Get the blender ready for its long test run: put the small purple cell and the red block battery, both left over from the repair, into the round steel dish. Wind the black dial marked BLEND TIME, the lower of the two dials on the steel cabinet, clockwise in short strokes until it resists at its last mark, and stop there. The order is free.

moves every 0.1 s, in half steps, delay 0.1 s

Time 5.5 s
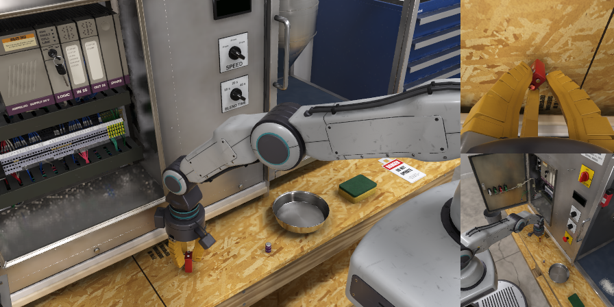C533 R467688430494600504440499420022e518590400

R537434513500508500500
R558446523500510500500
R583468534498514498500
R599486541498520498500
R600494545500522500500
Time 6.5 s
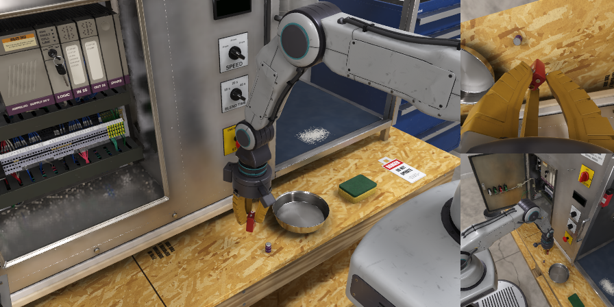C533 R507675449495600505418499443022e530556420

R593500561500526500500
R591498562500526500500
R589498564500526500500
R583500560500524500500
R575500555500520500500
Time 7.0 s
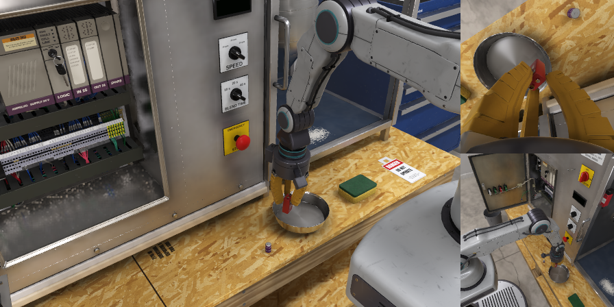C533 R531675465497600506407499464022e547555432

R560500546500516500500
R545498534500512500500
R528498521500508500500
R513498509
hold
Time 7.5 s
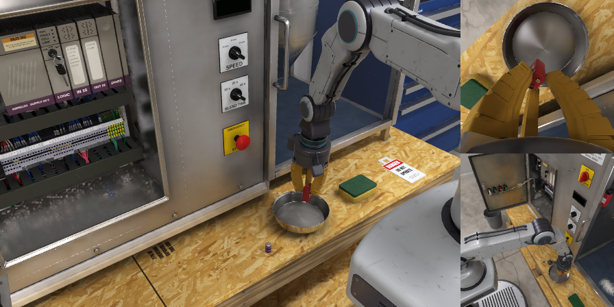C533 R544675475498600506403499476022e558558438

R500500500
hold
R500514502
R500534504
R502546504
R502548502
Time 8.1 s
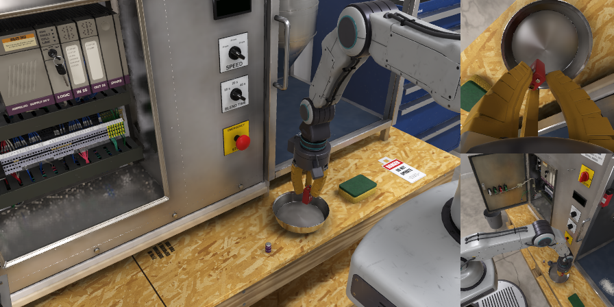C533 R544678475498600506403499475022e558561438

R500538500
R500522500502502500521
R500508502
R502504500500500500500
hold
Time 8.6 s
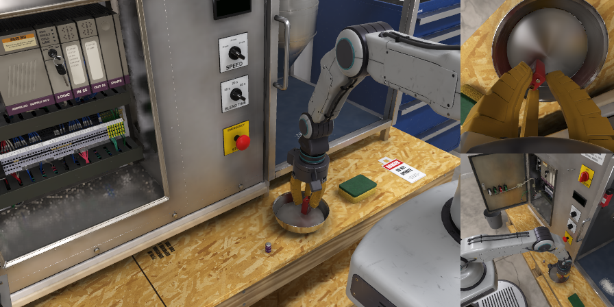C533 R544687476498600507403499476024e558570438

hold
R500498500
hold
hold
R500496500
R500478498
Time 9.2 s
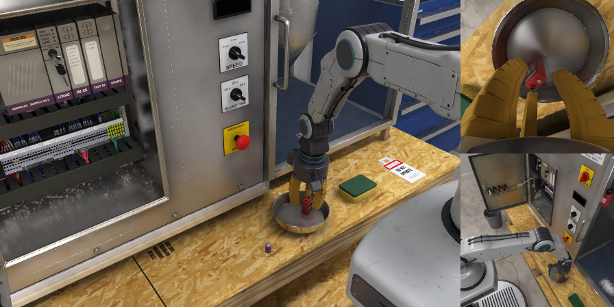C533 R544687476498600507403499476041e558570438

R498458496500498500500
R485444485498492500500
R473444467496482498500
R460462452496474498500
R453484444496470498500
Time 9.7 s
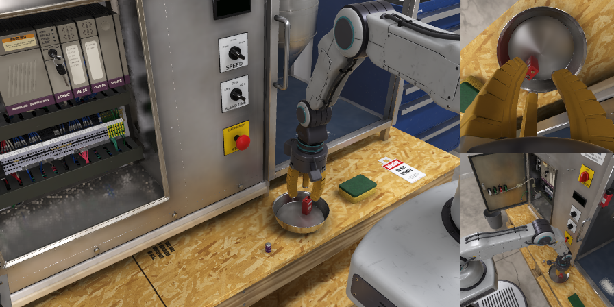C533 R541676472498600505405500470041e555559437

R449496439494468497500
R449502439494466497500
R447512437496466498500
R446520435496468498500
R451528439498474498500
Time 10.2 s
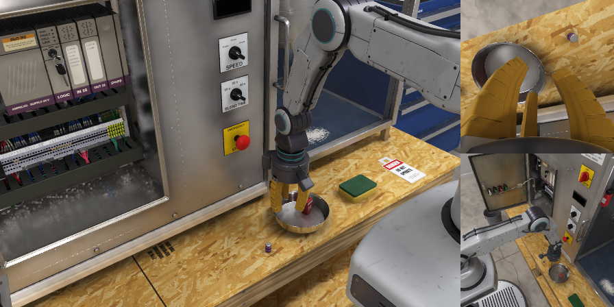C533 R527675456499600501418500443041e543555430

R459532448498480500500
R469532461500484500500
R478524474500490500500
R489514487500496500500
R496504496
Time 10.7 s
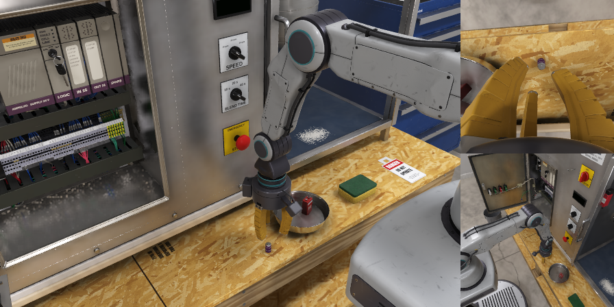C533 R517683444500600500430500429041e533561424

hold
hold
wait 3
R504498502
hold
hold
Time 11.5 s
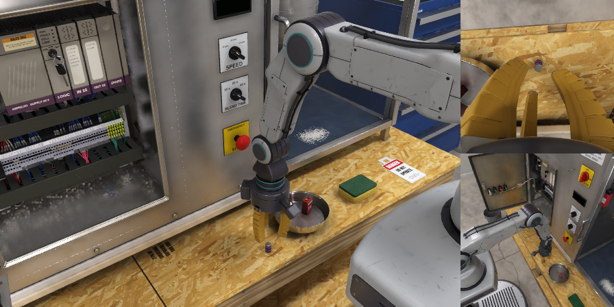C533 R516683443500600500430500429041e533561423

hold
R500520500
R498542500
R498548500
R500542502500498500487
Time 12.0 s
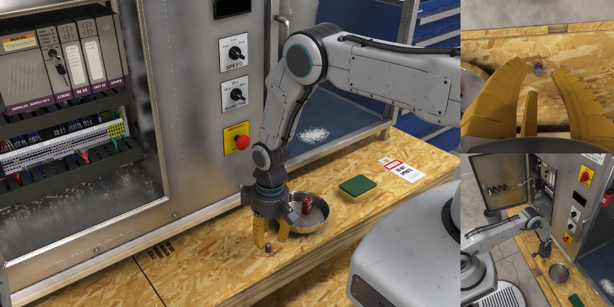C533 R516689443500600500430500429041e533566423

R500530500
R502520500
hold
R502502500
hold
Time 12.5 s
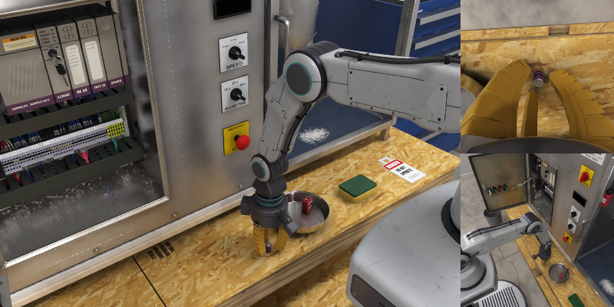C533 R516695443500600500430500428030e533573423

R500500500500502500471
hold
hold
hold
hold
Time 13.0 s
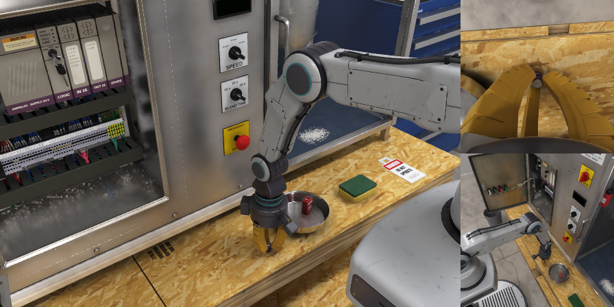C533 R516695443500600500430500429013e533573423

hold
hold
hold
hold
R502482500
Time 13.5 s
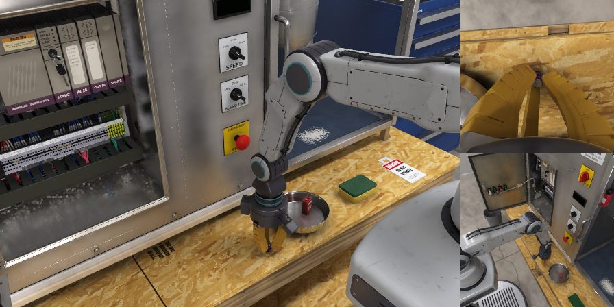C533 R516695443500600500430500429011e533573423

R502460502
R505438509
R515428515500504500500
R529432533500512500500
R544446550500518500500
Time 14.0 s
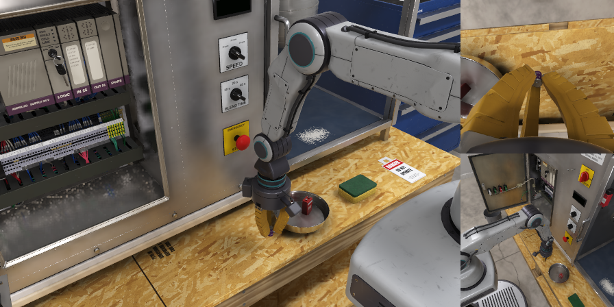C533 R518681446500600500428500430011e534561424

R552470565498520500500
R556488571500520500500
R552498565500518500500
R547500556500516500500
R536500543500514500500
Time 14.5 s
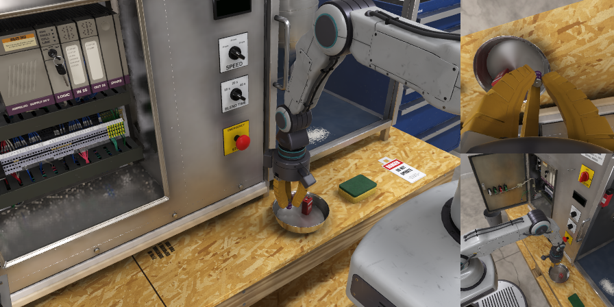C533 R531676462500600500417500444011e546557432

R527500533500510500500
R515500515
hold
R500498500
hold
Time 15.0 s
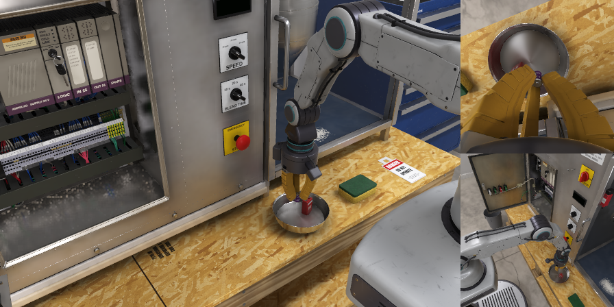C533 R536676468500600500414500449011e552559435

hold
R500500500
hold
hold
R500500500
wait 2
R500516500
R500532502
R502550502
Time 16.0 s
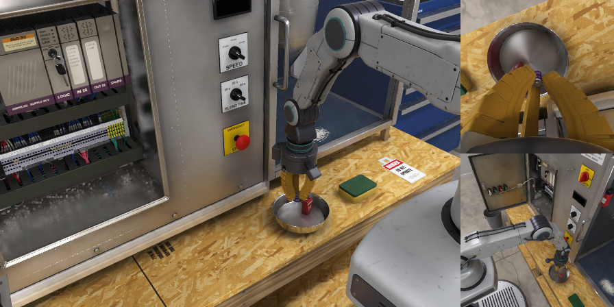C533 R536677468500600500414500449011e551561435

R502558502
R502552500
R500538502
R500522502
R500512500502502500522
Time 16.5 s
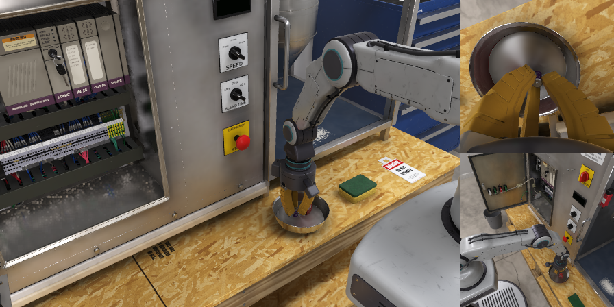C533 R536690469500600499414500449011e552574435

hold
R502500500500500500500
hold
hold
hold
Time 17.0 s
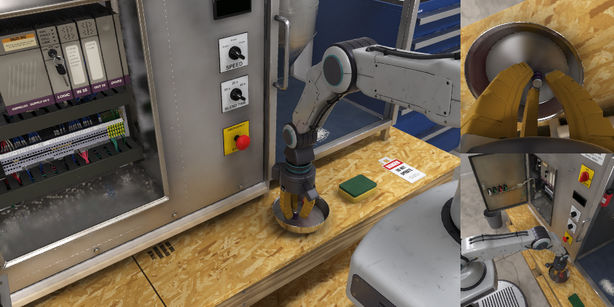C533 R536691469500600500414500449026e552576435

hold
R500500500
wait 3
R500476498502500500500
R500450500504500502500
R500424500506500503500
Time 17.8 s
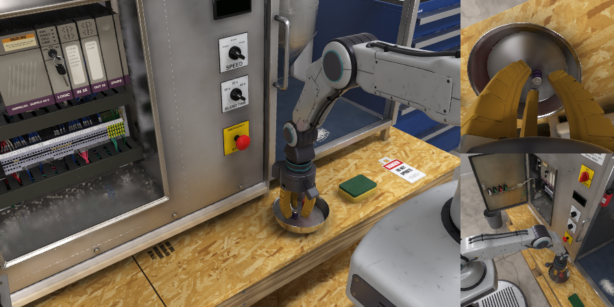C533 R536688469500600501414500449030e552574435

R500410498508500505516
R494400497515500507500
R486402495525502512500
R483414492529502515500
R483430492531502517500
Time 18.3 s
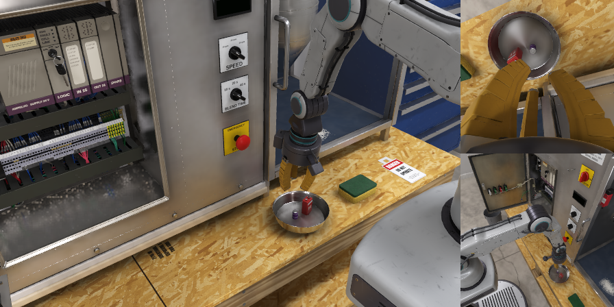C533 R534664468492598517413501450036e551547433

R481442492532502519500
R479446492532500519500
R478448494530500519500
R478450496530502521500
R476450496530502523500
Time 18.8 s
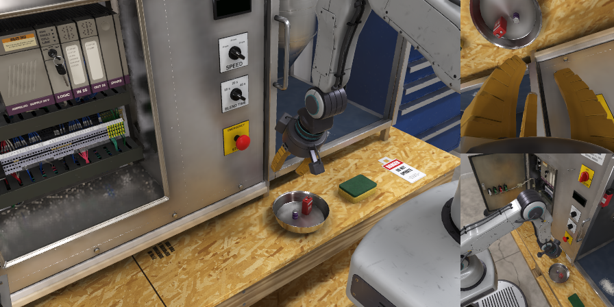C533 R528648466476587544413501451047e550531427

R476450498530500523500
R474450500530500523500
R474452502530500523500
R474452504530498525500
R474452504530498525500
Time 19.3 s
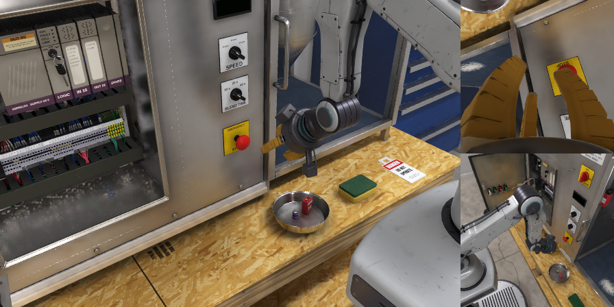C533 R522635466460565565413496451047e548529424

R472452503530498525500
R472452503530498527500
R473452506528498527500
R473452506528498527500
R471452505528498527500
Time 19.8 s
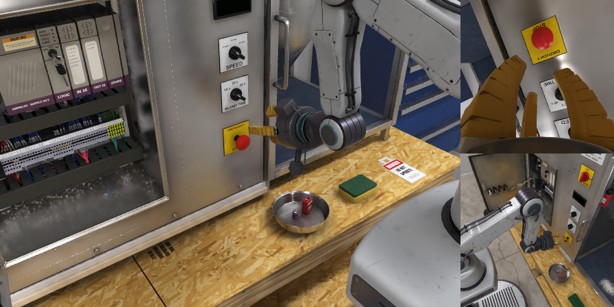C533 R514622467448535578415489448047e544534424

R471454505528496527500
R475456506526496524500
R480462504520498522500
R484472503517498516500
R490482503511498511500
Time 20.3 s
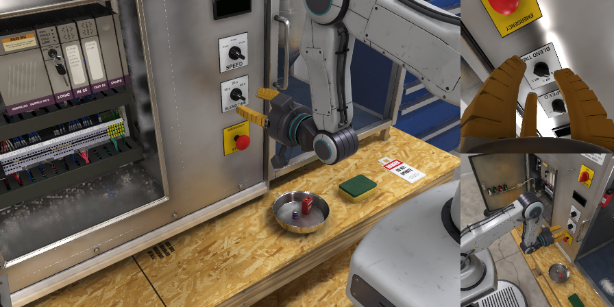C533 R508611468441506581420483443047e540541425

R496490502505500507500
R500496500502500502500
hold
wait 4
R504500502
hold
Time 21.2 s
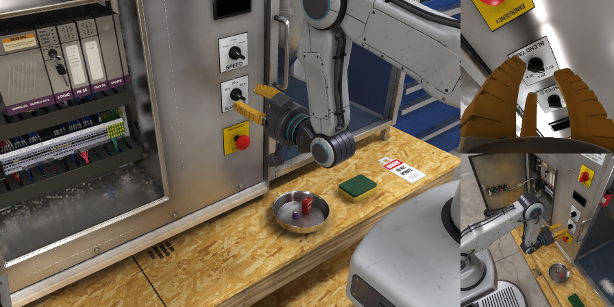C533 R507609468441500581421483442047e539543425

R502500500
hold
R500500502
R490502517
R479502532
R474502538
R477500534500500500485
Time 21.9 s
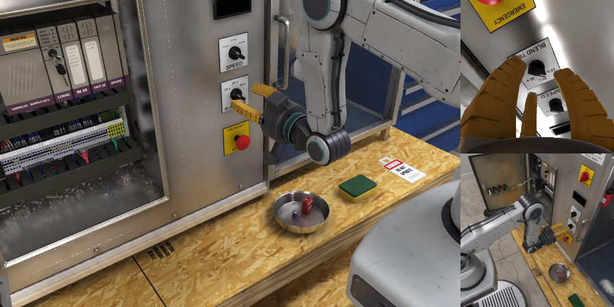C533 R504609472441500581420483442047e539543425

R484500525
R491500515
R497500508
hold
R502498500
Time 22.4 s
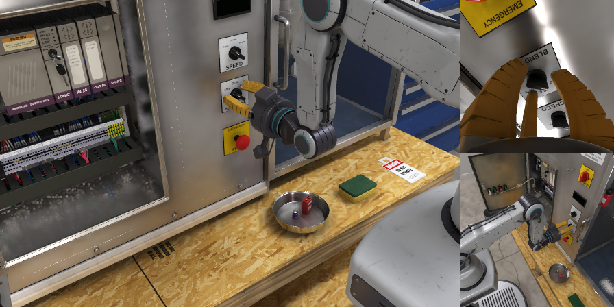C533 R500610478441500581420483442036e539543425

R502498500500500500467
hold
hold
hold
hold
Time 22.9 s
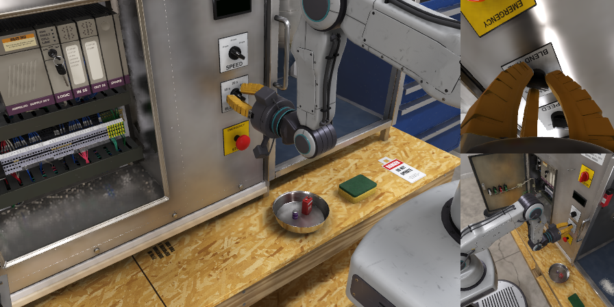C533 R500610478441500581420483442020e539543425

R502496502
hold
hold
hold
R500496502489500515500
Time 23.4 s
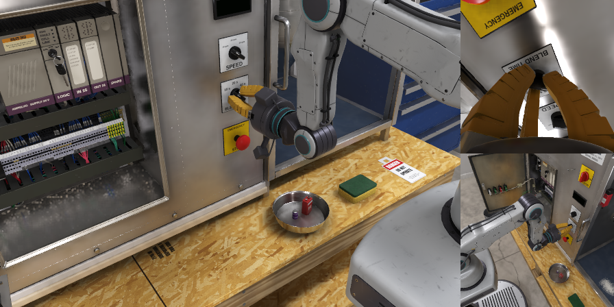C533 R500610477441500581420483442014e539543425

R500496502477500532500
R500494502468500547500
R500494502463500553500
R500494502465500549500
R500494502470500539527
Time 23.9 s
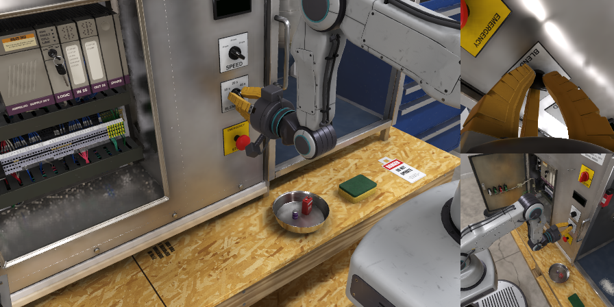C533 R500610477441500581431448449013e539543425

R502494502482500522500
R502494504493500509500
hold
hold
R502498502
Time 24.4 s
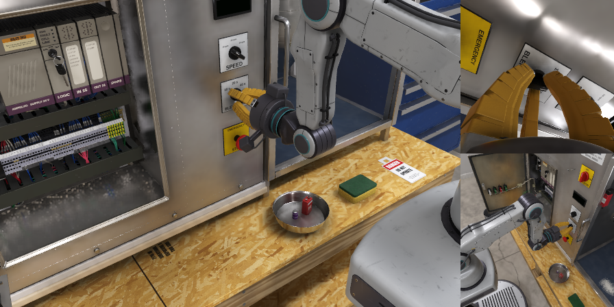C533 R500609477441500581443430458019e539543425

hold
hold
R502500500502500498500
R504500500509500487500
R506498503521502472500
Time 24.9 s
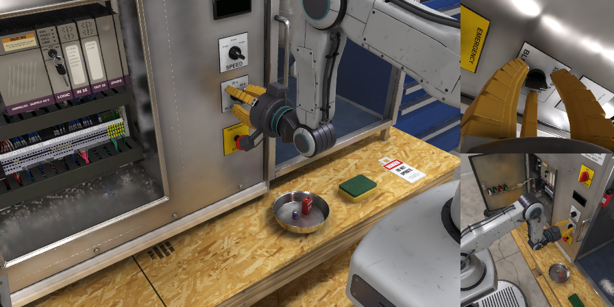C533 R500609478441500581442430458038e539543425

R508498505537502449500
R506498505553502428500
R506498503560500419500
R506498503558500419490
R506498503544502438500
